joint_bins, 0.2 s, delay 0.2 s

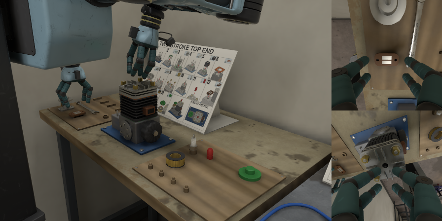R joints 79 16 -85 96 -83 87 17, 365 43 217, -27 15 -95, -47 -88 -1, 19, tips 18 -17 131, 19 18 131, -19 18 131, -19 -18 131. L joints 90 80 -124 115 -106 59 28, 359 360 63, 0 0 -100, 98 -21 0, 64, tips 18 40 131, 19 -40 131, -19 -40 131, -19 40 131. Torso joints 843. Base. Camera -278 -561 412, 74 57 -34, 61 -79 0

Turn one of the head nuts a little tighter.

130 122 124 131 127 140 82 43 128 128 128 128 128 128 128 128 128 128 128 128 128 128 128 128 128 128 128 146 128 128 128 128 128 128 128 128 128 128 128 128 128 128 128 128
